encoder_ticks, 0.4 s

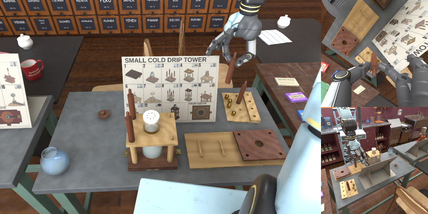R joints 23 29 26 105 -16 49 -38, 697 -22 316, 1 1 -100, 66 76 1, 15, tips 0 -21 175, 30 97 175, 0 17 177, -30 95 176. Torso joints 542. Camera -33 167 765, 70 9 -71, 13 -99 1
2306,2377,2348,3246,1865,2605,1620,15,0,-21,175,30,97,175,0,17,177,-30,95,176,542

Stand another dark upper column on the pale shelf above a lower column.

2283,2287,2372,3389,1898,2544,1669,0,0,0,166,30,94,176,0,-16,160,-30,95,176,542
